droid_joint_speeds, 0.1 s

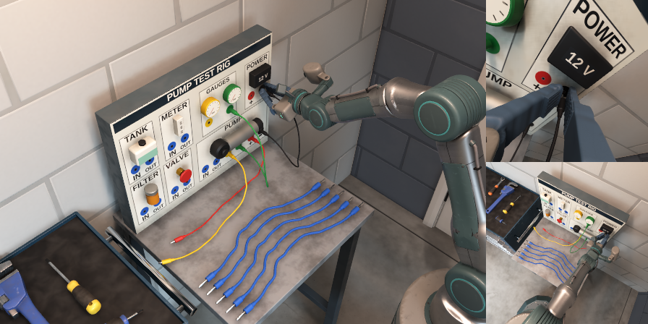R joints 4 25 106 1 -25 156, 786 -58 1125, 96 -8 -28, 4 -92 39, 9. Torso joints 134. Base. Camera -77 804 2057, 53 -47 -71, -67 -75 0

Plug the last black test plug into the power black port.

[0.06, 0.08, 0.05, -0.37, -0.39, 0.30, 1.00, 0.000, 0.000, 0.000, 0.00]
